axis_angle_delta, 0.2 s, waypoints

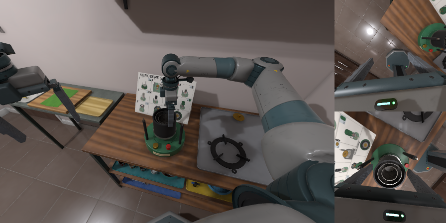R 549 -212 228, 0 1 -100, -95 32 0, 128. L 483 205 396, 0 0 -100, 20 -98 0, 128. Base. Camera 132 -31 689, 66 -27 -70, -37 -93 0

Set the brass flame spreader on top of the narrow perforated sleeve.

right position: 0.3 -3.5 3.7; rotation: 0.00 0.02 -1.00 3.0
left position: 0.0 0.0 0.0
base: 0.0 0.0 0.0
